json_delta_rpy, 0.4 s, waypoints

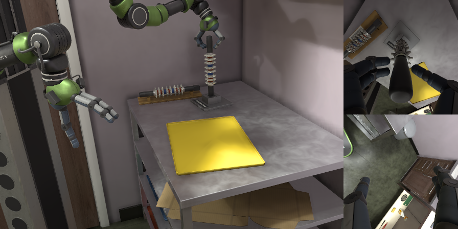R 304 -238 1080, 57 -6 -82, 82 -7 57, 126, tips 0 -75 146, 12 74 147, -12 74 147. L 487 652 1077, -2 0 -100, 95 -33 -1, 38, tips 0 28 129, 12 -27 131, -12 -27 130. Base. Camera 699 -939 1435, -24 89 -39, 97 22 -7

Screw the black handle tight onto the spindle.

{"right": {"position": {"x": 0.4, "y": 0.1, "z": -0.1}, "index": {"index_x": 0.0, "index_y": -0.1, "index_z": 0.0}, "middle": {"middle_x": 0.0, "middle_y": -0.1, "middle_z": 0.0}}, "left": {"position": {"x": 2.0, "y": 0.0, "z": 0.7}, "rotation": {"roll": 0.0, "pitch": -0.7, "yaw": 52.5}, "grip": 0.18, "thumb": {"thumb_x": 0.0, "thumb_y": -11.2, "thumb_z": 0.0}, "index": {"index_x": 0.0, "index_y": 12.1, "index_z": 0.0}, "middle": {"middle_x": 0.0, "middle_y": 11.9, "middle_z": 0.0}}, "base": {"forward": -0.1, "left": -0.1, "turn_left": 0.0}}
